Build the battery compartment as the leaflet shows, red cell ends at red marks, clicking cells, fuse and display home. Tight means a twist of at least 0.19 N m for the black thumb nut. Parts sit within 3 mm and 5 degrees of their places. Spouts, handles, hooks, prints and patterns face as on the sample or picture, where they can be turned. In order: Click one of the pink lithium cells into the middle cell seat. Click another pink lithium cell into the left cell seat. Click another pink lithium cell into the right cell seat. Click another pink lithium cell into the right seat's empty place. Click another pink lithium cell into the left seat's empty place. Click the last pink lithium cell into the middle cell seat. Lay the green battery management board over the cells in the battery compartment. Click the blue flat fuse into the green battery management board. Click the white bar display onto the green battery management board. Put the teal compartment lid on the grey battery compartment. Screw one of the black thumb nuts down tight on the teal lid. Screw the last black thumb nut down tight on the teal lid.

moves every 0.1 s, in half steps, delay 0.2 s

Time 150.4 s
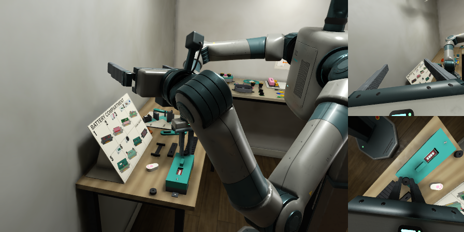C525 R519660491500600500405500470027e536560568 L480539400451507587587513548128e560604354

R504498505501646502500e509528508
R505498505501646502500
R505498505501646502500
R505498505501644502500
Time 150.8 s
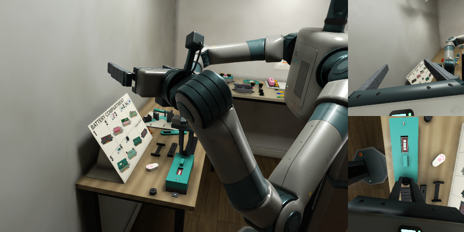C525 R519660491500600500413501549027e538565570 L480539400451507587587513548128e560604354

R505498505502644499500
R505498503502644499500e511534501
R505498503502646499500
R505498503502646499500
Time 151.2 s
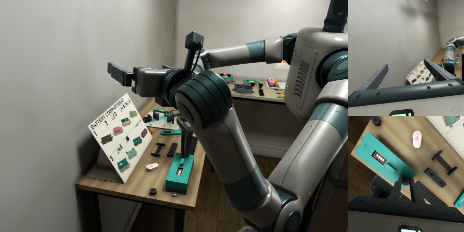C525 R519660491500600499476501597027e540571571 L480539401451507587587513547128e560604354

R505498503502646499500
R505498503502644499500e512536497
R505498503502644499500
R505498503499638498510
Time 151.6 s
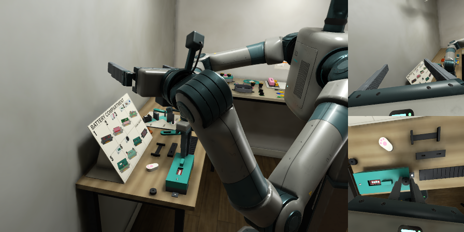C525 R519660491499600499554501584027e542577572 L480539401451507587587513547128e560604354

R505498503499600498500
hold
R502498501502522499500
hold
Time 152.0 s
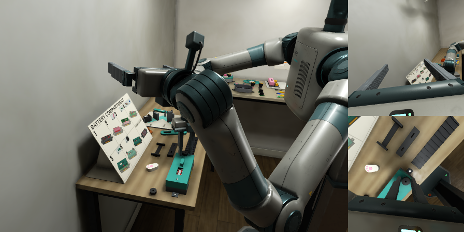C525 R520660491500600500597500525037e545583572 L480539401451507587587513547128e560604354

hold
hold
hold
R502498501498454501500
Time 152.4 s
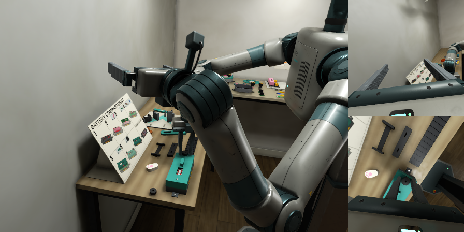C525 R519660491500600500599500515037e545584572 L480539401451507587587513548128e560604354

R502498501498410501500e487470499
R502498501500374500500
R501496502500362500500
R502498501500358500500
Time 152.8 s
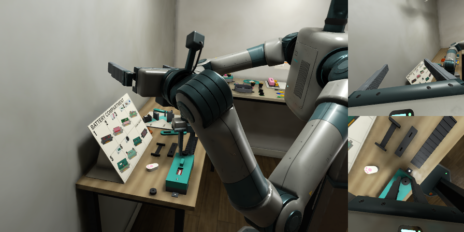C525 R520660491500600500594500534037e544582572 L480539401451507587587513548128e560604354

R502498501500356500500e484460494
R502498501500354500500
R502498501500354500500
R501498502500356500500
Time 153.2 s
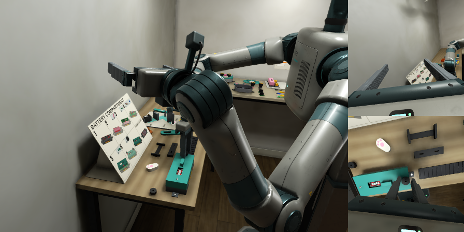C525 R520660491500600500542500591037e541575572 L480539400451507587587513548128e560604354

R501498504500356500500
R502498501500356500500e488464493
R503498503500354500500
R502496501500354500500
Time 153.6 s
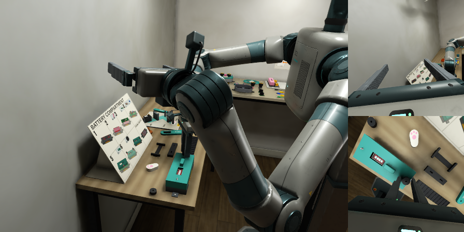C525 R519660491500600500463499593037e539570571 L480539401451507587587513548128e560604354

R502498501499354498500
R502498501499356498500e490470488
R502498501500356500500
R501498502500356500500
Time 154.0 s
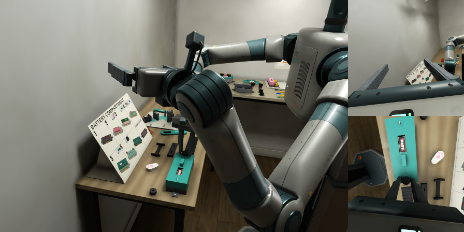C525 R520660491500600500407500536037e537564569 L480539401451507587587513548128e560604354

R502498501500354500500
R502498501500354500500e490468486
R502498501500354500500
R503498503500356500500
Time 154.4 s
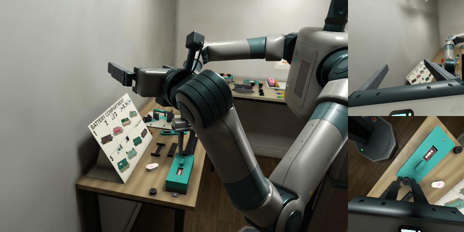C525 R520660491500600500409500457037e536559568 L480539401451507587587513548128e560604354

R502498501500356500500
R502498501500356500500
R502498501500354500500
R501498502500354500500e493478483
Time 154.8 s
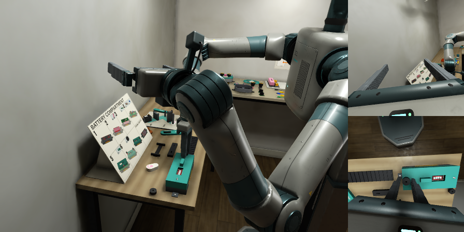C525 R520660491500600500469500405037e535555566 L480539401451507587587513548128e560604354

R502498501500354500500
R503498503500356500500
R502498501500362500500
R503498503500400500500
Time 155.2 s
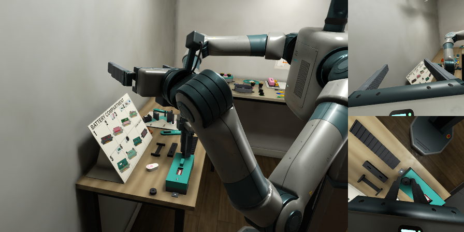C525 R519660491500600500548500412037e534551564 L480539401451507587587513548128e560604354

hold
R502498501501478502500
R502498501501494502463
hold
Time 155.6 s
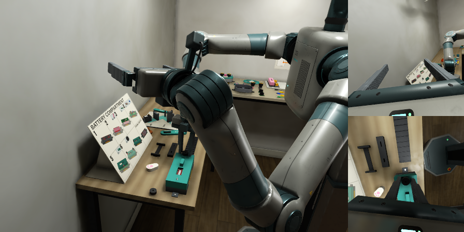C525 R520660491500600500590500456037e533549563 L480539401451507587587513548128e560604354

R504498501500500500500
hold
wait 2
R502498501500544500500e500504500
R502498501500590500500
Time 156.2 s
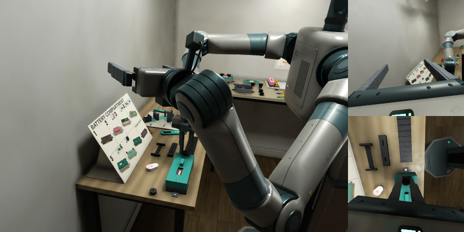C525 R519660491500600500591500459026e533548563 L480539401451507587587513548128e560604354

R502498501500626500500
R502498501500638500500
R502498501500642500500e505524509
R502498501500644500500
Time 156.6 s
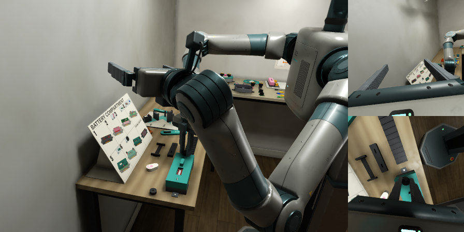C525 R519660491500600500569500428026e533550564 L480539401451507587587513548128e560604354

R502498501498646501500
R502498501498646501500e505520509
R503498503498646501500
R503498503498644501500
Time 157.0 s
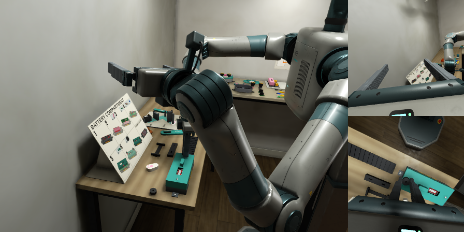C525 R520660491500600500496500400026e534554565 L480539400451507587587513548128e560604354

R503498503500644500500
R503498503500646500500
R503498503501646502500
R503498503501646502500
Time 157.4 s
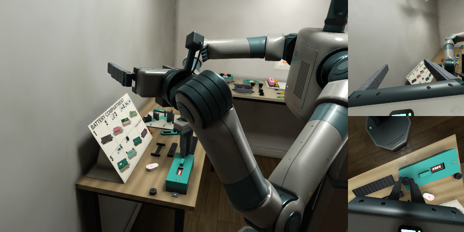C525 R519660491500600500425500434026e535557567 L480539400451507587587513548128e560604354

R504498505501644502500e509528510
R504498505501644502500
R504498505501646502500
R505498505501646502500
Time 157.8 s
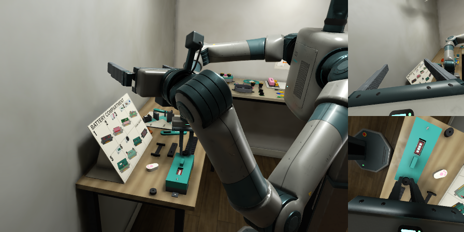C525 R519660491500600500400500510026e537562569 L480539401451507587587513548128e560604354

R505498505501646502500e510532507
R505498505501644502500
R505498505500644500500
R505498505500644500500e512534505
